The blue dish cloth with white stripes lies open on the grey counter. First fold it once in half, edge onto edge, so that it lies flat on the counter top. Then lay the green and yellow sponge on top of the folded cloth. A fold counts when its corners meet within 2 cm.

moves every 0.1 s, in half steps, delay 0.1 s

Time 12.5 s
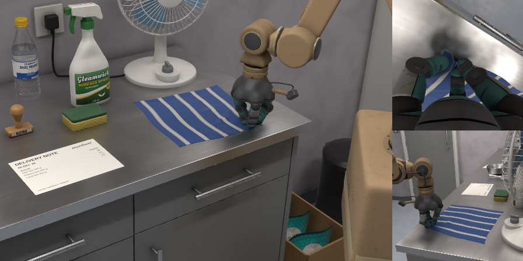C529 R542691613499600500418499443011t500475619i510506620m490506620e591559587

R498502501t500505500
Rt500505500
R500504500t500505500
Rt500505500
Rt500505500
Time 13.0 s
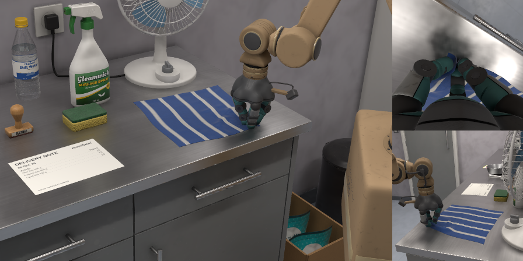C529 R542691613499600500418499443007t500482620i510506620m489506621e591559587

Rt500505500
Rt500505500
Rt500505499
Rt500503499i499499500m501500500
Rt500504497i493496496m505497497
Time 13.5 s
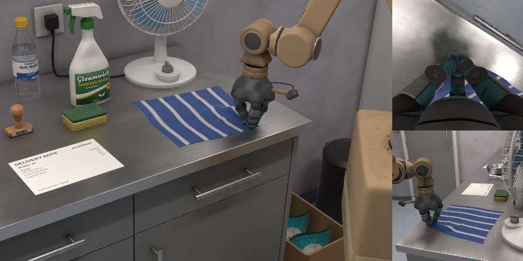C529 R542691613499600500418499443005t500488620i512507621m489507621e591559587

R498502501t500507494i489493492m510494493
Rt500508494i487493491m511493492
R500504500t500511493i486492489m513493490
Rm512493491
hold
hold
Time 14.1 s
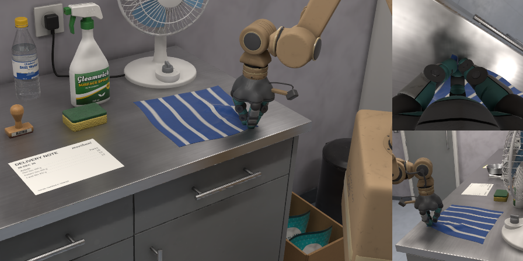C529 R542691613499600500418499443002t500489620i510506620m490506620e591559587

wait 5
R499484498
R496468498497502500500
R491446495
R483430491500504500500
R475422484
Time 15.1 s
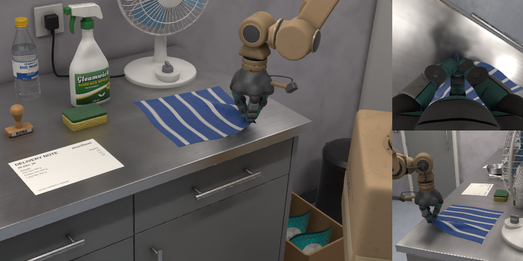C529 R540685612499600499417499444002t500489620i510506620m490506620e596556584

R467424480500504500500
R459428476500504500500
R451436473500504500500
R441454467
R435476462500504500500
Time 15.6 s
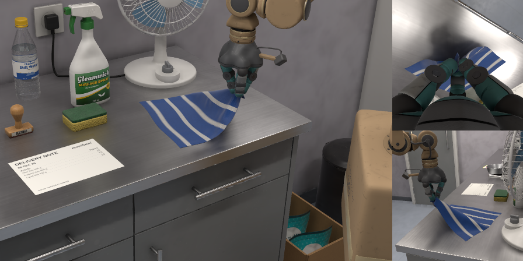C529 R531666607500600499415500447002t500489620i510506620m490506620e607550576

R435508462
R441532467500504500500
R456540476
R472532484
R488518491
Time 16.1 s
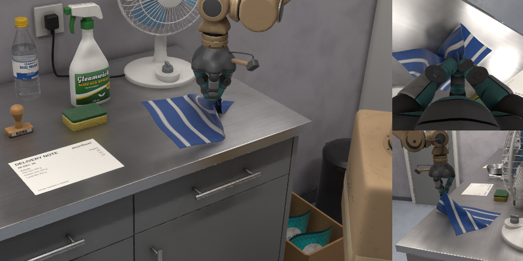C529 R516669599501600500414501450002t500489620i510506620m490506620e596554576

hold
hold
hold
hold
R492516493501504502500
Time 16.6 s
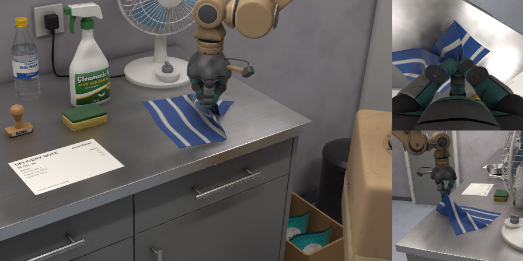C529 R514671598501600500414500450002t500489620i510506620m490506620e593556576

R486532485501508502500
R481544479501510502500
R480548478500510500500
R480550478500510500500
R480548480498510501500
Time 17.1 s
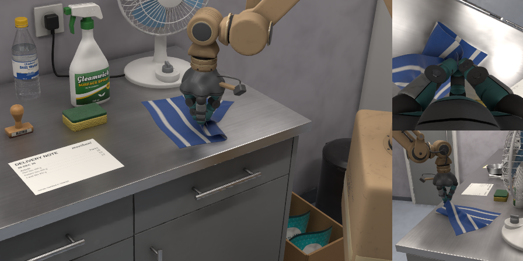C529 R510681593500600500410500456002t500489620i510506620m490506620e586560576

R484542482
R487534487500502500500
R494520492
hold
hold
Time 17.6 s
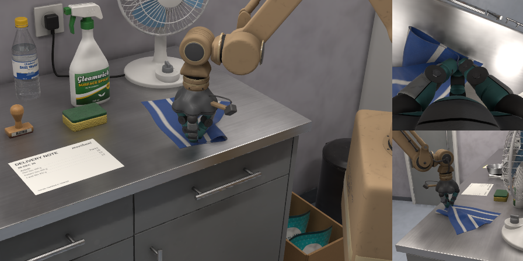C529 R506690590499600500409500460002t500489620i510506620m490506620e578566576

hold
Rt500511494i487492490
Rt500506497i492495494m507496495
Rt500496500i502501499m498501499
Rt500492499i509505500m491505500
Rt500487500i512507501m487507501
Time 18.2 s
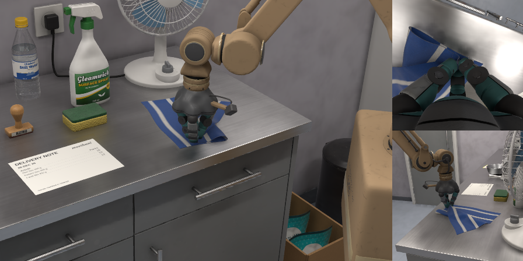C529 R506690590499600500409500460004t500488620i511506620m489506620e578566576

Rt500487501i511506500m488507500
Rt500493500i506503500m494504500
Rt500498499
Rt500501499
Rt500501500
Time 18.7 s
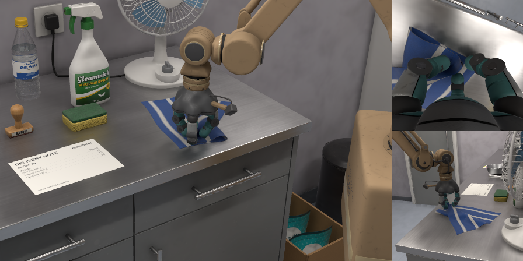C529 R506690590499600500409500460027t500476619i520512620m479512620e578566576

R500496500
R500480500
R502460503499498498500
R508442517499494498500
R514436535500486500500
R524446560500472500500
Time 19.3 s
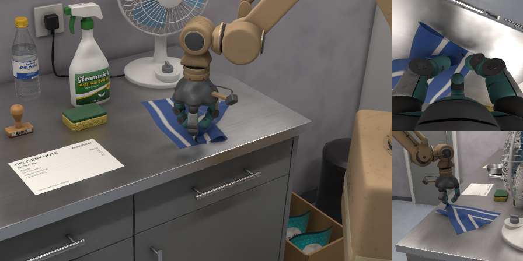C529 R507682591500600500409500458026t500477620i521512620m479512620e582562576

R530462578500456500500
R535476590500448500500
R536482591500448500500
R537490593501448502500
R536498591501448502500
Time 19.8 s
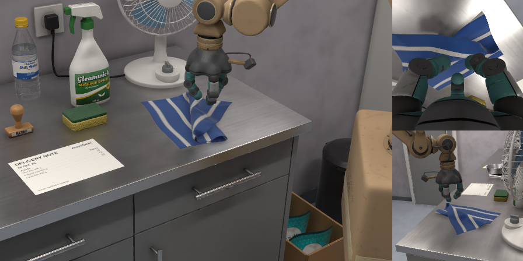C529 R516672613500600499435499424026t500477620i521512620m479512620e593557583

R534506585502450499500
R529510576502456499500
R523510558500472500500
R516506540500486500500
R509502521
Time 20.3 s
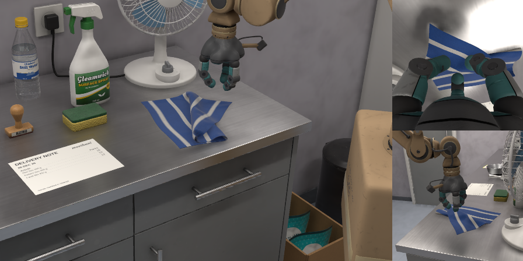C529 R523674632500600499465499406026t500477620i521512620m479512620e594558589

R503500508
hold
hold
Rt500495500i497498500m503498500
hold
hold
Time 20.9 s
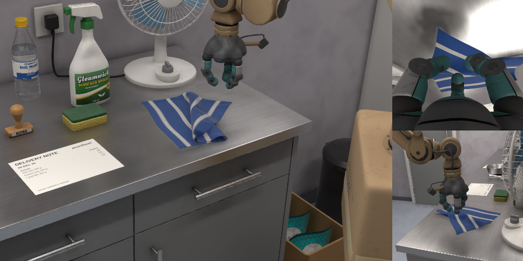C529 R524674635500600499467499406027t500476620i520512620m480512620e594559590

Rt500496499i497498500m503498500
Rt500496499
Rt500495499i497498499m503498499
Rt500494500i497498499m503498499
Rt500493500
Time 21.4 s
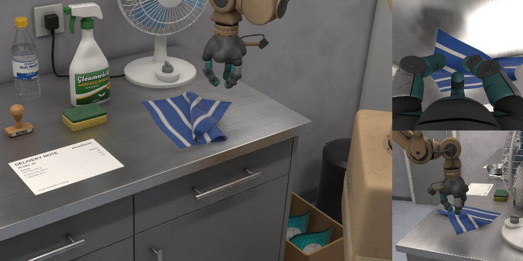C529 R524674634500600499467499406025t500469619i517510620m483510620e594559590

Rt500492501i497498499m503498499
Rt500492501
Rt500491501i497498499m503498499
Rt500492500
R500502500t500493500i497498499m503498499
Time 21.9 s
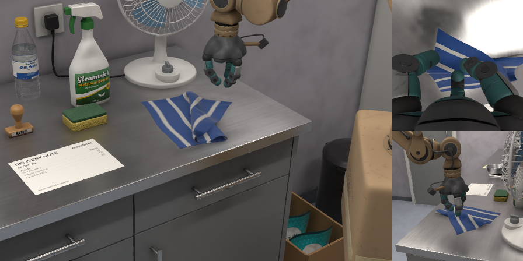C529 R524674634500600499467499406027t500458620i513507619m487508619e594559590

R500514500
R499530498501500502500i497498499m503498499
R499542498501502502500
R499546498i497498499m503498499
R497548500
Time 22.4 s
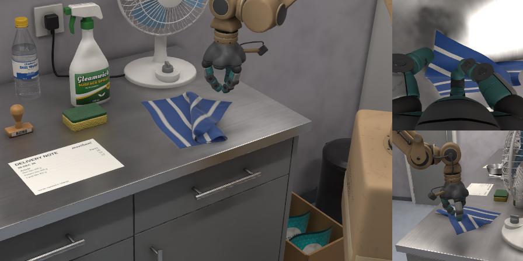C529 R524680634499600500466500406027t500451620i510506618m490506618e591561592

R497546500499502498500
R500538500i497498499m503498499
R502530499
R502516499
hold
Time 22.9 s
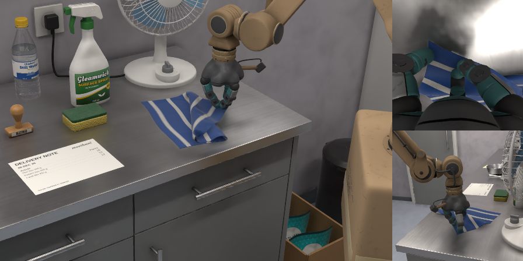C529 R524691634500600499465499406025t500451620i509505619m491505619e584567596

hold
hold
R500502500
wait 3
R500502500
hold
hold
R500502500498500501500t500504500i504502503m496502503
Rt500505500i503502502m497502502
R500504500
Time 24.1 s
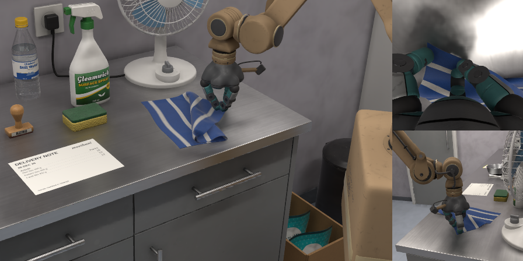C529 R524692634500600500465500406025t500451620i509505619m491505619e584567596

Rt500505500m498501501
Rt500505500m501500500
R500502500t500505500m503498498
Rt500505500i506503503m504498497
R500504500t500505500m505497497
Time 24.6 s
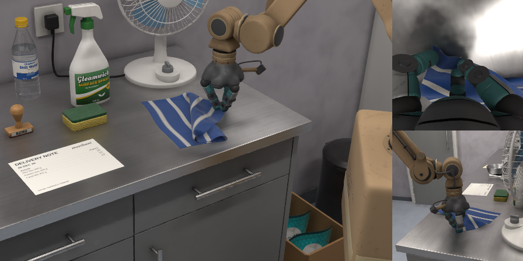C529 R524691634500600500465500406021t500459620i509505620m491505620e584567596

Rt500505500
Rt500505500m496502502
Rt500505500m498501501
R500502500t500505500m501499499
Rt500505500m498501501
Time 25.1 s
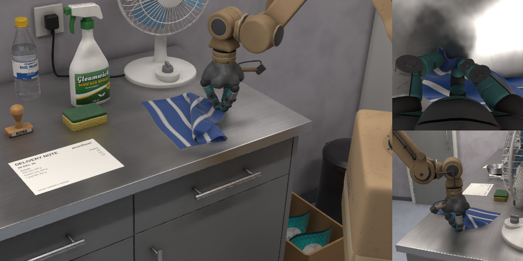C529 R524691634500600499465499406017t500466619i510506620m491505620e584567597

R500504500t500505500
Rt500505500
Rt500505500
Rt500505500
Rt500505500m495503503
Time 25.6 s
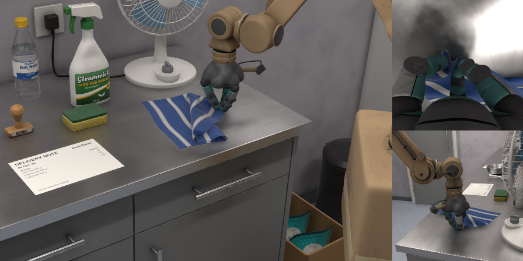C529 R524691634500600499465499406013t500473619i510506620m490506620e584567597

Rt500505500
Rt500505500
R500502500t500505500
Rt500505500
R500504500t500505500
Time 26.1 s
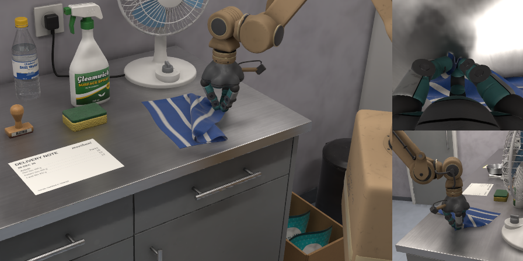C529 R524691634500600499465499406009t500480620i511506620m490506620e584567597

Rt500505500
Rt500505500
Rt500505500
Rt500505499
Ri504502502m496502502
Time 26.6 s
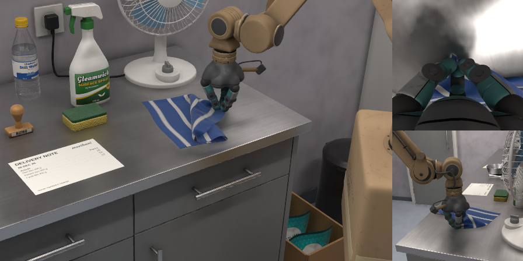C529 R524691634500600499465499406004t500488620i511506620m489506621e584567597

Rt500504497i498499499m502499499
R500502500t500508495i494496497m506496496
Rt500510494i491495495m509495494
R500504500i490494494m510494493
Rt500512493
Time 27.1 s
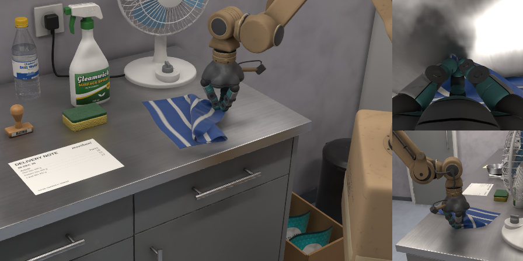C529 R524691634500600499465499406003t500488620i510506620m490506620e584567597

Rt500513491i489494492m512493491
hold
hold
hold
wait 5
R493486495
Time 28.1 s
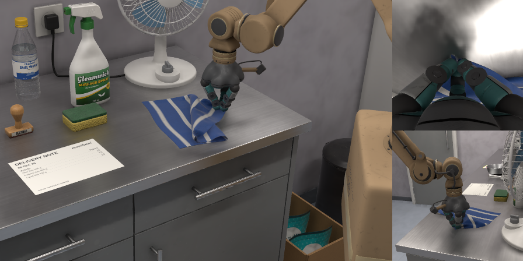C529 R524691634500600499465499406001t500488620i509505620m490506620e584567597

R487472493498508501500
R483466491500534500500
R483466491500562500500
R481466492500578500500
R477468493500580500500
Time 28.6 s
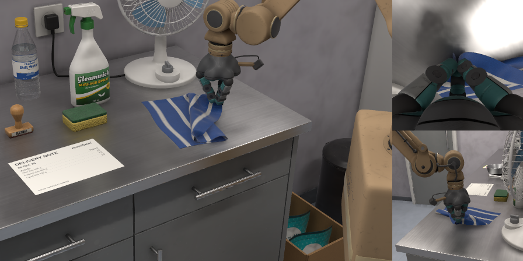C529 R521685633500600499444499417001t500488620i509505620m490506620e586564594

R475470494500580500500
R472472494500580500500
R471474495500580500500
R469476496500580500500
R466478496500580500500
